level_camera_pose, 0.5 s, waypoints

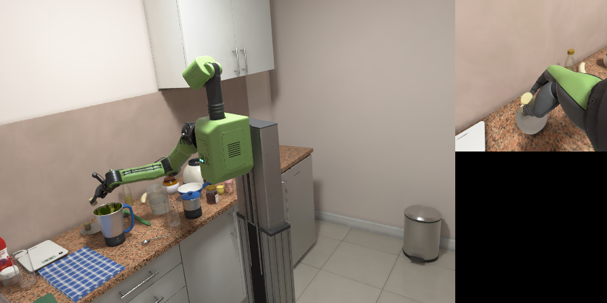R -758 644 1560, -70 71 -11, -12 3 99, 14, tips 15 26 124, 15 66 125, 7 44 69, -10 41 61. Base. Camera 1703, -3 29 96, 99 11 0
R311661640430571489488503599014t500500500i500500500m500500500r500500500 B500500500

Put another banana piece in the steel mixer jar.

R327652615454588485471501596000t500505499i500496499
